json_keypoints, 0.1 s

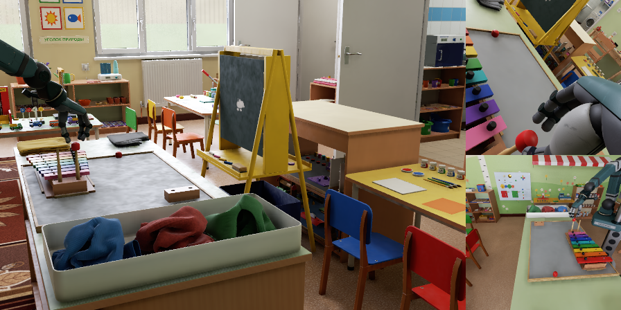R 256 462 192, -3 4 -100, 44 90 2, 30, tips 15 24 124, 24 70 125, 6 70 125. Base. Camera 1122 -930 534, -24 94 -25, 97 25 0
{"arm": {"points": [259.5, 456.9, 312.2, 245.0, 439.0, 191.8, 267.4, 484.2, 193.0], "thumb": [14.6, 24.2, 123.9], "index": [24.0, 69.7, 125.4], "middle": [6.4, 69.6, 124.8]}, "base": [0.0, 0.0, 0.000]}

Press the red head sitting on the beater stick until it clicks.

{"arm": {"points": [259.6, 457.1, 312.2, 245.0, 439.1, 191.7, 267.5, 484.6, 192.9], "thumb": [14.9, 24.4, 124.0], "index": [23.9, 69.8, 125.4], "middle": [6.3, 69.3, 124.8]}, "base": [-0.1, -0.1, 0.000]}
